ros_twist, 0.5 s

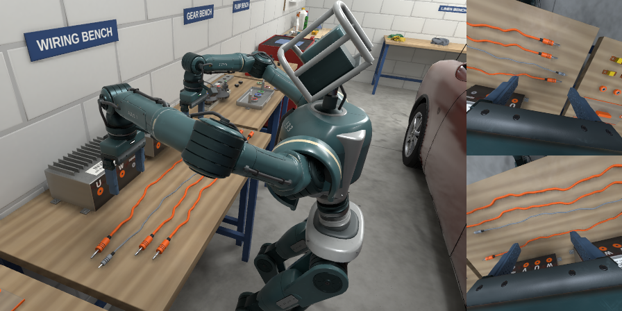R 479 -56 212, 0 -1 -100, 3 100 -1, 100. L 458 345 222, 1 1 -100, -4 100 1, 99. Base. Camera 3 875 685, 28 -82 -50, -93 -35 6

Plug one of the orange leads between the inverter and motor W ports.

right_twist: {linear: {x: -0.041, y: -0.149, z: -0.050}, angular: {x: -0.07, y: -0.07, z: -0.63}}
right_gripper: {position: 0.081}
left_twist: {linear: {x: -0.032, y: -0.005, z: -0.053}, angular: {x: 0.09, y: -0.09, z: 0.62}}
left_gripper: {position: 0.082}
cmd_vel: {linear: {x: 0.000, y: 0.000}, angular: {z: 0.000}}
